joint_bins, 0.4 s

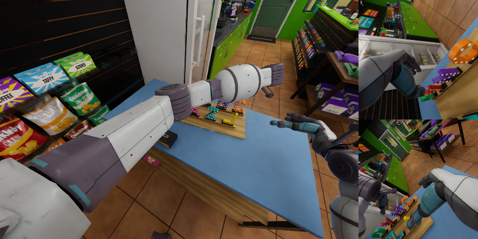R joints 18 37 14 133 33 -59 98, 648 -346 225, 65 66 -37, 64 -74 -20, 119, tips 21 -14 152, 30 130 154, 6 130 155. L joints 98 -8 -75 56 9 -99 31, 894 -123 190, 7 72 -69, -99 11 1, 53, tips 22 -21 153, 34 -94 155, 9 -95 154. Torso joints 452. Base. Head 14 49. Camera 206 18 625, 63 15 -76, 24 -97 0

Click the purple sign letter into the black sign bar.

128 128 128 128 128 128 128 255 128 128 128 128 128 128 128 128 128 131 127 118 124 136 131 134 115 128 128 128 128 128 128 128 128 128 127 128 128 128 128 128
